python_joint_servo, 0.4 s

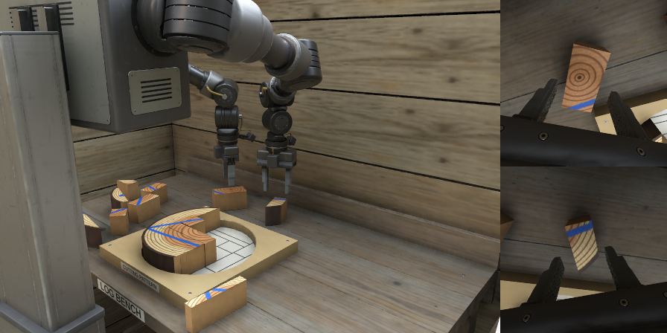R joints 76 1 -109 52 -67 0 -50, 587 -84 109, 0 0 -100, 24 -97 0, 57. L joints 79 2 -119 54 -60 7 -73, 595 107 102, 0 0 -100, -64 -77 0, 69. Torso joints 943. Base. Camera -476 -747 556, 78 56 -29, 58 -82 -1
right.servo_j([1.327, 0.016, -1.899, 0.914, -1.161, 0.000, -0.871])
right.gripper.move(0.057)
left.servo_j([1.373, 0.032, -2.070, 0.936, -1.044, 0.127, -1.276])
left.gripper.move(0.069)
torso.move(0.943)
base.move(0.000, 0.000, 0.000)

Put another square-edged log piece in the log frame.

right.servo_j([1.326, 0.015, -1.900, 0.910, -1.161, 0.002, -0.873])
left.servo_j([1.309, -0.012, -2.108, 0.814, -0.999, 0.152, -1.323])
